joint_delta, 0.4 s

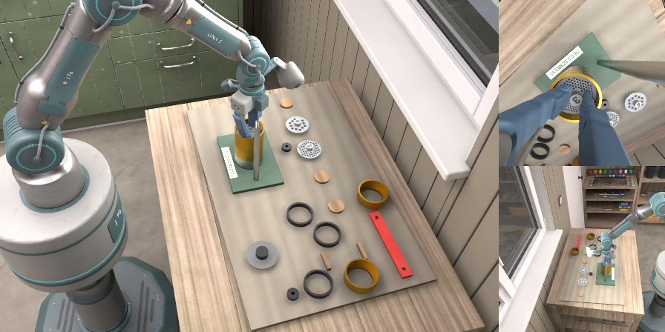R joints -18 31 105 1 43 61, 544 171 145, 1 2 -100, 69 73 2, 19. Torso joints 200. Base. Camera 492 -837 1182, 3 64 -77, 100 -4 0

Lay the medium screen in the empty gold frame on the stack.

R500501509503481497491 B500500500
